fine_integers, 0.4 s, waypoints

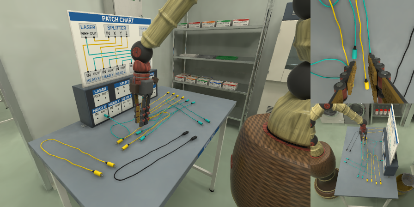R 588 90 83, 3 10 -99, -96 29 0, 25. Base. Camera 294 605 418, 36 -84 -40, -92 -39 -2
58821,8951,8270,-18164,24556,957,2467,0,0,0

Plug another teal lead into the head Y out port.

57212,13265,7470,-19409,23617,1129,2467,-11,5,2
